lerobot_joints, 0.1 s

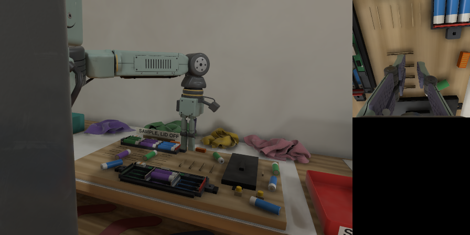R joints -36 102 89 85 77 93 50, 788 -74 85, -1 0 -100, 99 -16 -1, 20. Torso joints 618. Base. Camera 66 -214 316, 95 25 -20, 26 -96 5
{"j1.pos": -35.8, "j2.pos": 102.1, "j3.pos": 88.9, "j4.pos": 85.0, "j5.pos": 77.3, "j6.pos": 92.6, "j7.pos": 49.8, "grip.pos": 17, "t1.pos": 618.1, "forward.pos": 0.0, "left.pos": 0.0, "turn_left.pos": 0.0}

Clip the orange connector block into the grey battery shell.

{"j1.pos": -26.0, "j2.pos": 101.0, "j3.pos": 91.1, "j4.pos": 66.8, "j5.pos": 79.4, "j6.pos": 93.5, "j7.pos": 59.8, "grip.pos": 17, "t1.pos": 618.1, "forward.pos": 0.1, "left.pos": 0.0, "turn_left.pos": 0.0}
